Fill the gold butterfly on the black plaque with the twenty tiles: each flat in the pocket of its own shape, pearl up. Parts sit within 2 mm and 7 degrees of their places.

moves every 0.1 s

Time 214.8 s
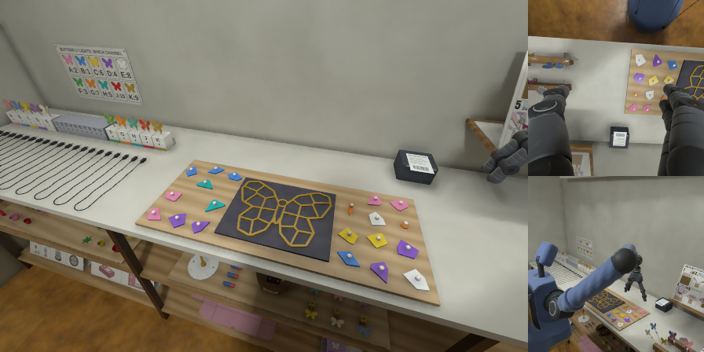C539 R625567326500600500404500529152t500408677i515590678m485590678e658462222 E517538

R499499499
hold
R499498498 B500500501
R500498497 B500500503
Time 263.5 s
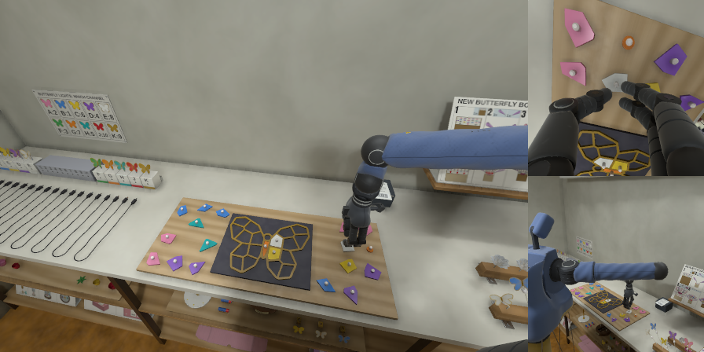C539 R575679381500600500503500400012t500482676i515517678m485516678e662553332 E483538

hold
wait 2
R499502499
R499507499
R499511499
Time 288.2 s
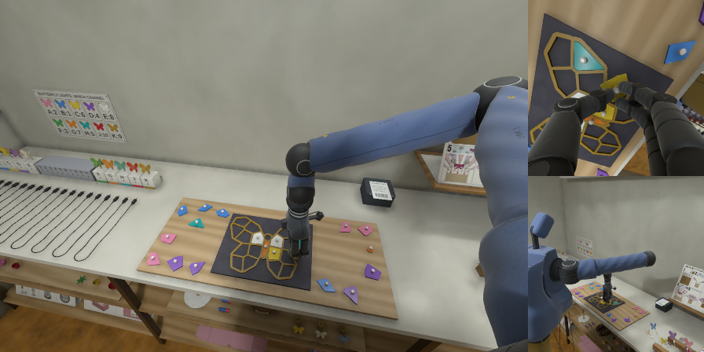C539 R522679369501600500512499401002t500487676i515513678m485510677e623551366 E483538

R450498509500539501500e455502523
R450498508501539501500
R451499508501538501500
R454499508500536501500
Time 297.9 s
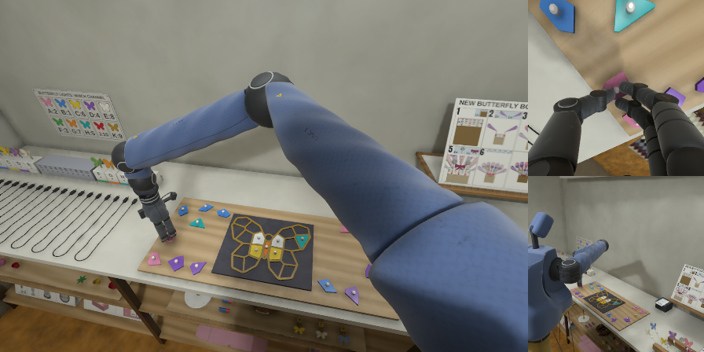C540 R407683389500600501568500427002t500487676i515514678m485509677e505550376 E483538

R525484500500496500500
R538491501499496500500
R546497501499495500500e541490511
R549499501500494500500
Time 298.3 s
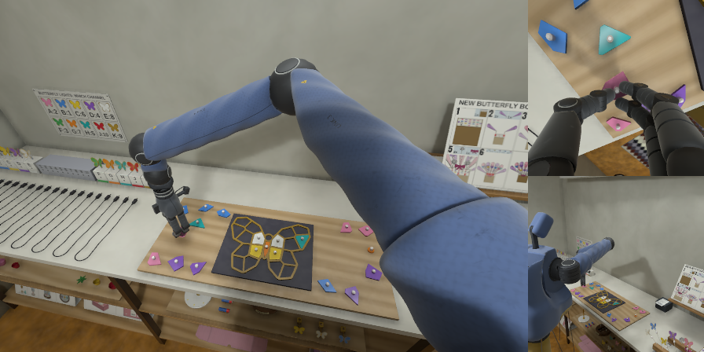C540 R422679390499600500573501431002t500487676i515514678m485509677e520544381 E483538

R549498501500494500500
R549499500499494499500
R550499501499494499500
R549499501499494499500
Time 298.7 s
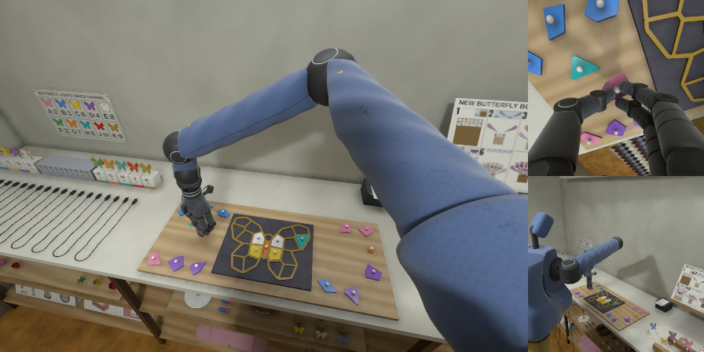C540 R444679391499600500579501438002t500487676i515514678m485509677e540541384 E483538

R549499501500494499500e543494502
R549499501500494499500e541492500
R549499501499494500500e544495499
R549499501499494500500e544495497
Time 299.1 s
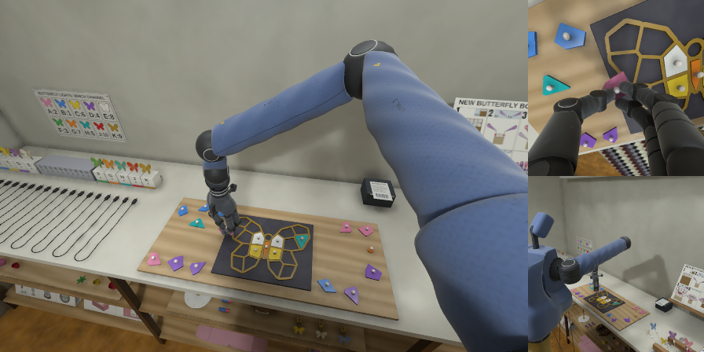C540 R466679391499600500584501446002t500487676i515514678m485509677e560537384 E483538

R549499501500494499500
R549499500500494499500
R549498501500494500500
R550499501499494499500
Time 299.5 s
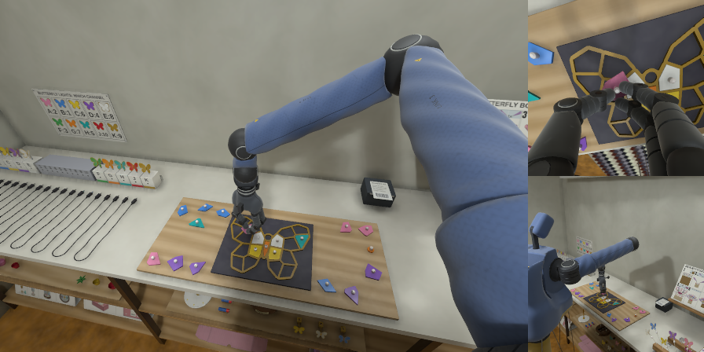C540 R488678392499600500589501454002t500487676i515514678m485509677e580534381 E483538

R549499500499494499500
R548498501500495499500e550511488
R548499501500495500500e553516485
R544500500500495500500e550519484
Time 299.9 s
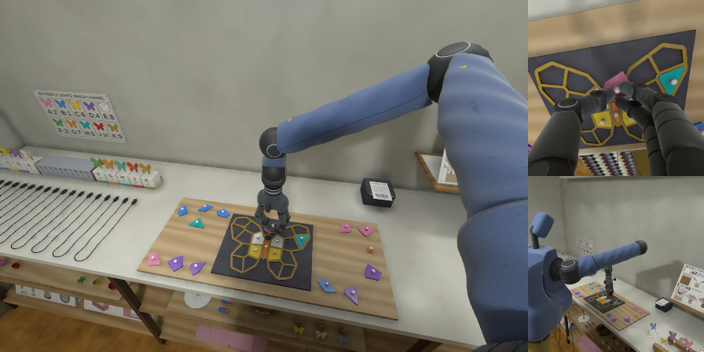C540 R509679393499600500593501462002t500487676i515514678m485509677e602538375 E483538

R535500500500495499500e537517487
R523502500
R510509499500499499500
R502511499
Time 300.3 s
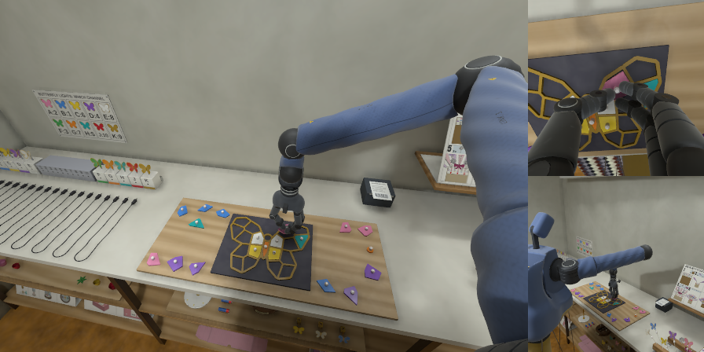C539 R520681393499600500594500467002t500487676i515514678m485509677e612543371 E483538

R500508499
R500504499
hold
hold
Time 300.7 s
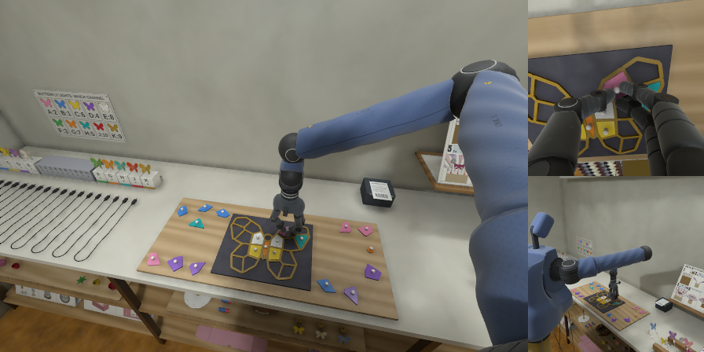C540 R521684393500600500594500467002t500487676i515514678m485509677e612544371 E483538

hold
hold
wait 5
R499499498
R498500498500499500500
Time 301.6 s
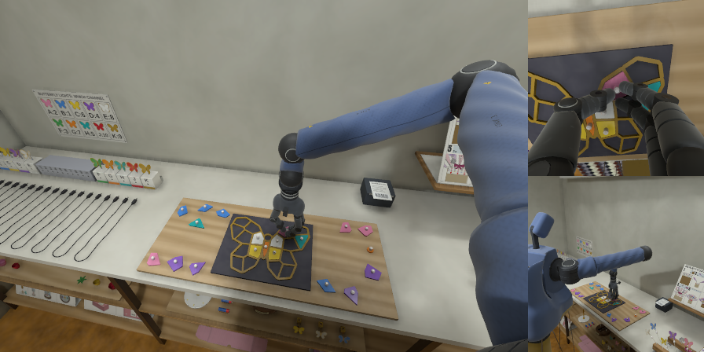C540 R520684393500600500594500467002t500487676i515514678m485509677e612545371 E483538

R498500498
R499500498
R499501498
R499502498
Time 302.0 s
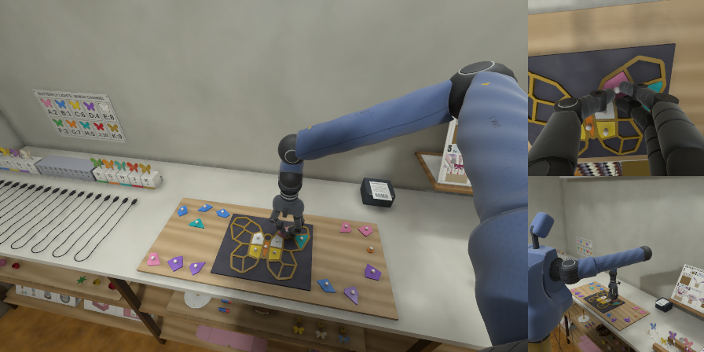C540 R520685393500600500595500467002t500487676i515514678m485509677e612545372 E483538

R500502499
R500502499
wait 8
Rt500501500i500498499
Rt500501500i500499500
Rt500499500i500501500m500501500
Rt500497500i500503500m500503500
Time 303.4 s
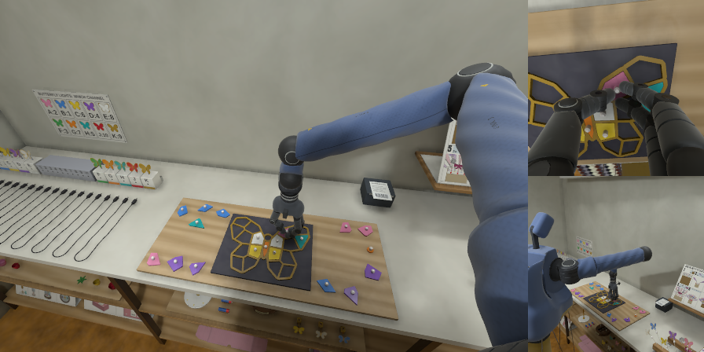C540 R520686393500600500595500467003t500487676i515514678m485509677e612546372 E483538

Rt500496500i500503500m500504500
Rm500503500
hold
hold
R499497499i500501500
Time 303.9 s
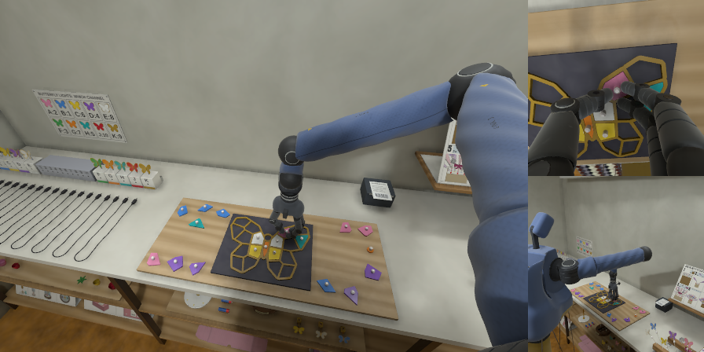C540 R520686393500600500595500467009t500484676i515517678m485513677e612546372 E483538

R499493499i500502500
R500489499t500499500i500499500m500502500
R502484498i500499500m500503501
R509483499
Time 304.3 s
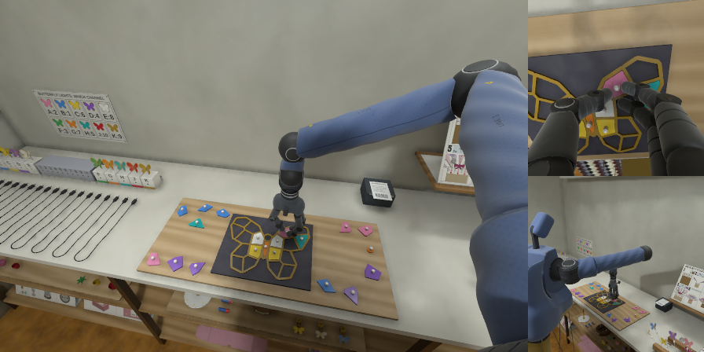C540 R521682393500600500595500467011t500483676i515517678m485514677e613544371 E483538

R522489500m500502501
R534495501t500499500
R542498502e535500480
R546499502500499500500
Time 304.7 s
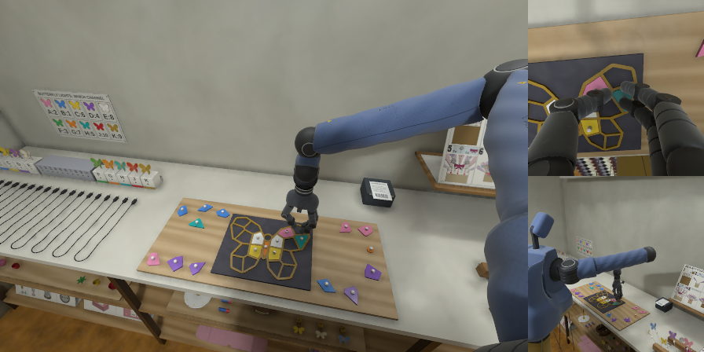C540 R534679394499600500595500467012t500482676i515517678m485516678e626542364 E483538

R546498502e541512474
R546499501e539518473
R546499501e535511473
R546499501e532506473
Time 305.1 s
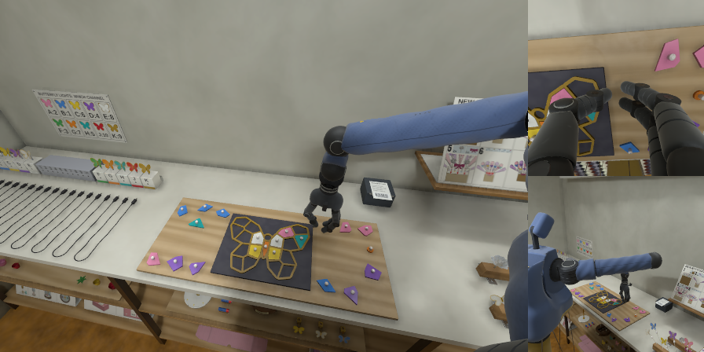C540 R555679395499600500595501468012t500482676i515517678m485516678e643546352 E483538

R546498502500499499500e531502473
R546499502e529504473
R546498502e528504472
R546498501e526506472
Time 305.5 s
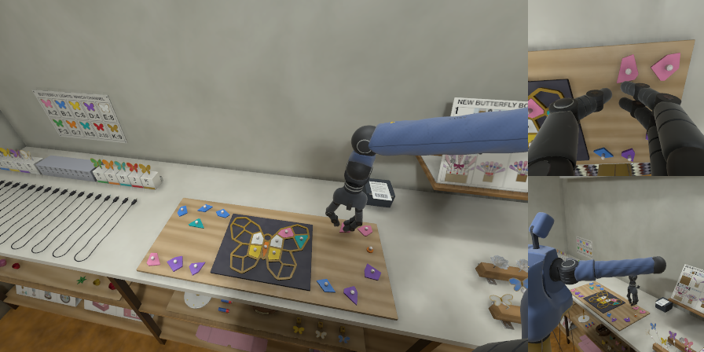C539 R576679396499600499595500469012t500482676i515517678m485516678e656548339 E483538

R547498502e525504472
R544499502501499499500
R537499501
R528499501
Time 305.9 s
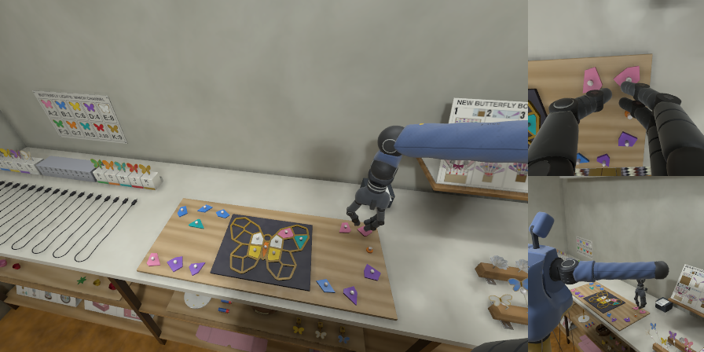C539 R595680398500600500595500470012t500482676i515517678m485516678e665551328 E483538

R516498500
R507498499
hold
hold
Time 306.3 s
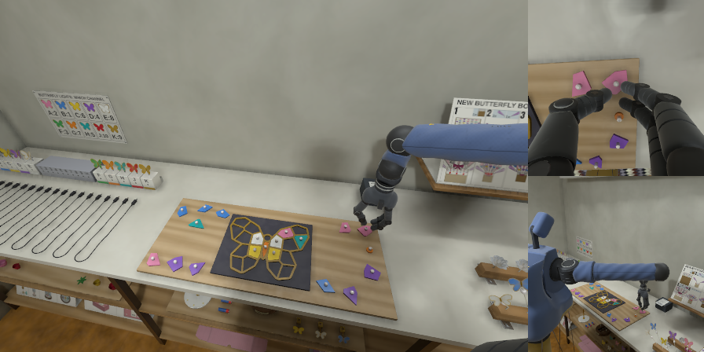C539 R600680398500600500595500470012t500482676i515517678m485516678e667551325 E483538

R499498499
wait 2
R499502499
R499506499
R499511499
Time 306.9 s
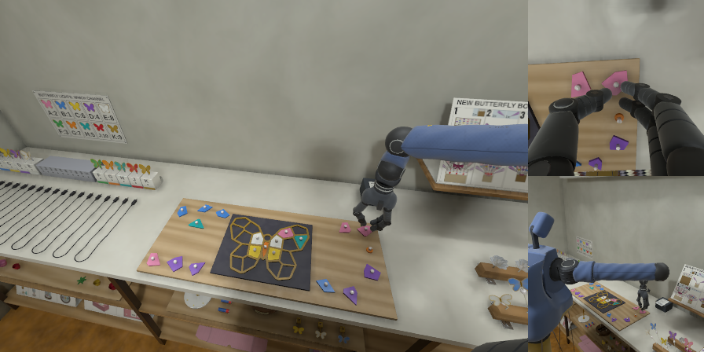C539 R599682398500600500595500470012t500482676i515517678m485516678e667552326 E483538

R499514499e498511503
R499513499
R500509499
R500504499
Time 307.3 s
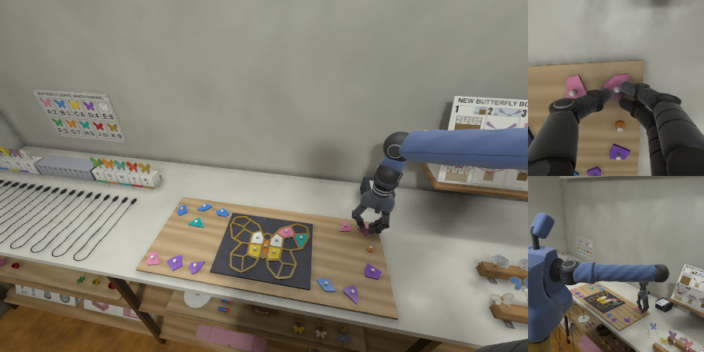C539 R599686398500600500595500470012t500482676i515517678m485516678e666553327 E483538

R499502498
hold
R499499499
hold
Rt500500501m500501500
Rt500503501i500496500m500496500
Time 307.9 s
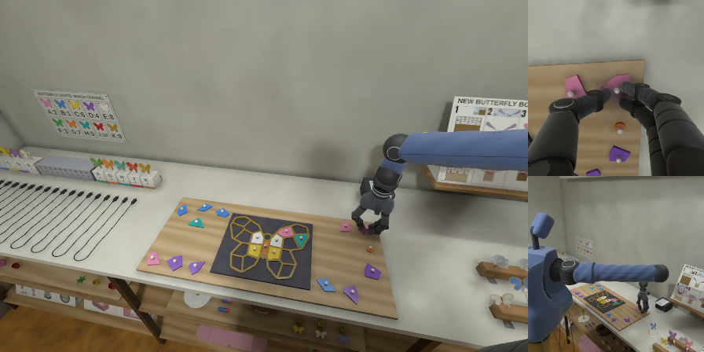C539 R599687398500600500595500470012t500482676i515517678m485516678e666554327 E483538

Rt500504500
Rt500505500i500495500m500495500
Rt500505500i500499500m500495500
Rt500505500i500501500m500495500
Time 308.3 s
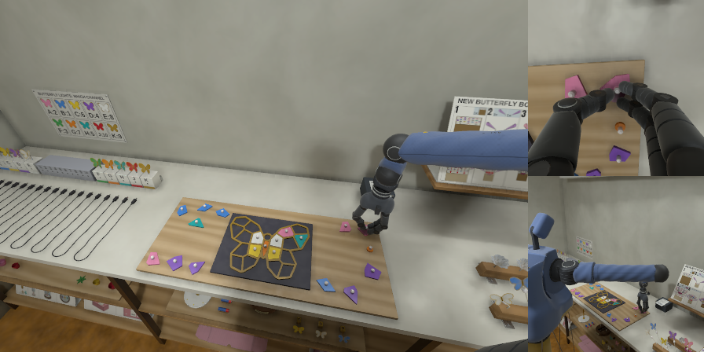C539 R599687398500600500595500470004t500486677i515514678m485511678e666554327 E483538

Rt500501500i500499500m500498500
Rt500502499i500496499m500499499
hold
Rt500503499i500495499m500499500
Rm500499500
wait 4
R500499498
